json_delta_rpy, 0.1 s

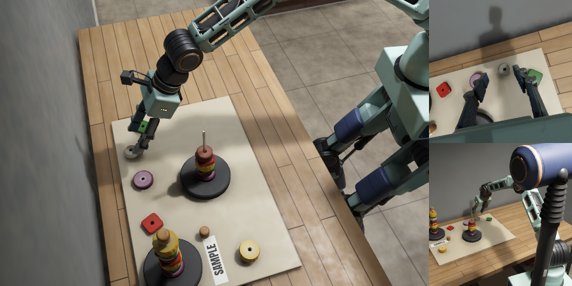R 794 83 95, 48 9 -87, 18 -98 0, 62. Base. Camera 660 651 844, -6 -57 -82, -99 11 0

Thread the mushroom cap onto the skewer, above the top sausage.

{"arm": {"position": {"x": 1.3, "y": -3.3, "z": -4.0}}}
